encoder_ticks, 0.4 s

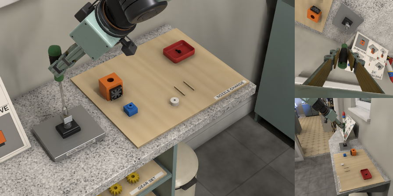R joints 44 38 91 -50 19 66, 717 -775 274, 26 -59 -76, 92 40 0, 33. Torso joints 146. Base. Camera 1123 78 1053, -44 -56 -70, -78 62 -1
2547,2484,3085,1479,2261,2800,33,146,0,0,2048

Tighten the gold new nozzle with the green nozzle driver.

2540,2490,3081,1457,2280,2834,0,146,0,0,2048
